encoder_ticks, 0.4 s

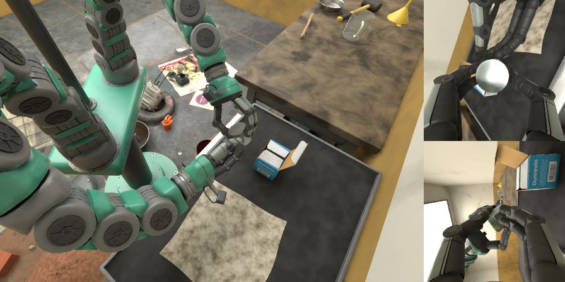R joints 53 7 11 33 68 26 32, 538 -339 149, 74 67 -5, -3 -3 -100, 17, tips 0 -18 146, 12 17 147, -12 16 146. L joints -39 5 2 26 58 6 -39, 547 -290 138, 39 -69 -61, -74 15 -65, 42, tips 0 30 145, 12 -29 146, -12 -29 146. Camera 469 -631 606, 1 56 -83, 100 1 3
2651,2125,2170,2419,2817,2339,2416,17,0,-18,146,12,17,147,-12,16,146,1605,2110,2070,2344,2703,2117,1610,42,0,30,145,12,-29,146,-12,-29,146

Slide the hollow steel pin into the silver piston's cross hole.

2656,2125,2170,2419,2815,2340,2416,17,0,-18,146,12,18,147,-12,18,148,1603,2110,2069,2344,2704,2118,1610,27,0,-1,133,12,-5,139,-12,-4,139
